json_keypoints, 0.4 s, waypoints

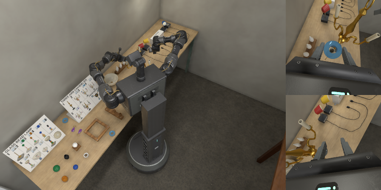R 538 -481 328, 57 -29 -77, -47 -88 -1, 46. L 637 -187 316, 26 -70 -66, -93 -36 1, 56. Base. Camera -777 507 1752, 50 -31 -80, -57 -82 -4
{"right": {"points": [470.1, -446.0, 420.5, 553.8, -451.7, 328.5, 522.5, -510.1, 327.6]}, "left": {"points": [605.5, -103.4, 395.2, 601.4, -201.1, 315.9, 672.6, -173.7, 315.2]}, "base": [0.0, 0.0, 0.000]}

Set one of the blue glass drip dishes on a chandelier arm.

{"right": {"points": [470.0, -446.1, 420.8, 553.7, -451.8, 328.8, 522.5, -510.2, 327.9]}, "left": {"points": [607.1, -103.4, 386.4, 605.3, -200.4, 307.1, 672.1, -174.6, 306.4]}, "base": [0.1, 0.0, 0.001]}
